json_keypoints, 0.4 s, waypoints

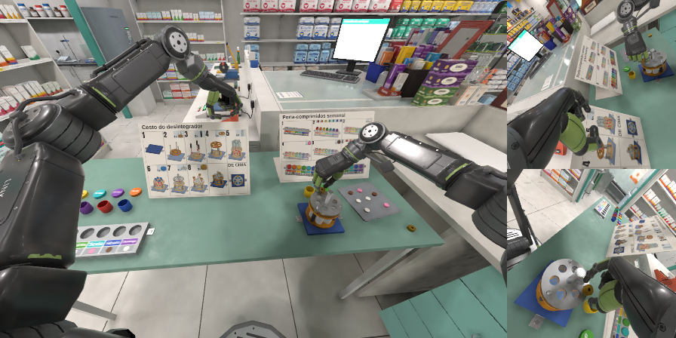R 550 -147 116, 1 0 -100, -26 97 0, 9, tips 1 30 124, 29 64 125, 7 45 70, -10 42 62, -21 41 56. L 604 201 321, 0 -1 -100, -64 77 0, 16, tips 17 -25 107, 17 -69 108, 7 -44 74, -10 -41 66, -21 -39 60. Base. Camera 108 16 557, 74 14 -66, 19 -98 0
{"right": {"points": [549.1, -146.7, 235.7, 553.6, -160.8, 115.8, 545.9, -132.4, 115.7], "thumb": [0.7, 30.0, 124.0], "index": [28.8, 63.8, 125.2], "middle": [6.7, 44.8, 69.7], "ring": [-10.1, 42.0, 61.9], "little": [-21.3, 40.6, 56.2]}, "left": {"points": [603.8, 201.8, 441.2, 591.9, 215.0, 321.1, 615.2, 187.3, 321.2], "thumb": [17.1, -24.9, 106.7], "index": [17.1, -68.7, 108.1], "middle": [6.6, -43.5, 73.7], "ring": [-10.2, -40.6, 66.1], "little": [-21.2, -39.3, 59.6]}, "base": [0.0, 0.0, 0.000]}

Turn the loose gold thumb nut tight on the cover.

{"right": {"points": [548.7, -146.6, 235.9, 552.0, -156.3, 115.9, 546.8, -136.9, 115.9], "thumb": [10.0, 41.3, 123.4], "index": [24.4, 51.3, 123.0], "middle": [6.7, 44.8, 69.0], "ring": [-10.1, 41.9, 62.1], "little": [-20.9, 40.6, 56.2]}, "left": {"points": [603.7, 202.0, 441.1, 591.9, 215.5, 321.1, 615.2, 187.4, 321.2], "thumb": [16.4, -24.8, 106.9], "index": [17.0, -67.9, 108.1], "middle": [6.6, -43.8, 73.2], "ring": [-10.3, -40.2, 65.7], "little": [-20.8, -39.4, 59.7]}, "base": [0.0, 0.1, 0.000]}
